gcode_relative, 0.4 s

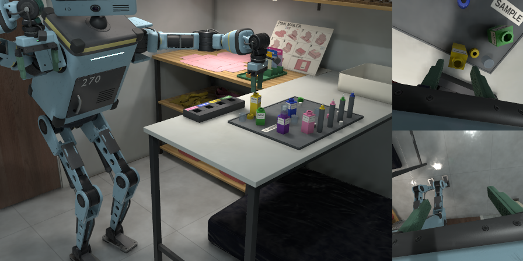R 268 -360 339, 0 0 -100, 0 -100 0, 110. L 572 504 137, 0 0 -100, 14 -99 0, 52. Base. Camera 1601 -1089 736, -60 69 -40, 75 66 0

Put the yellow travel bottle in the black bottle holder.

T2 G91 G1 X-0.1 Y-0.4 Z-3.9
